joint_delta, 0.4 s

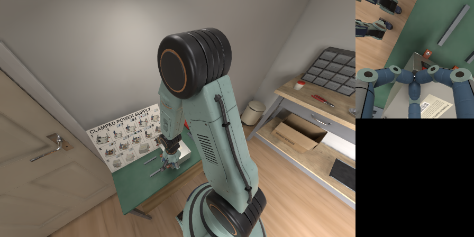R joints -5 23 143 -2 9 8, 287 28 91, 0 0 -100, 100 0 0, 5, tips 0 -11 132, 9 5 132, -10 5 132. Torso joints 317. Base. Camera 34 165 769, 56 -39 -73, -57 -82 0

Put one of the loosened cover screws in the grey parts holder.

R500501500500499500510t500495501i504503501m496503501 B500500500
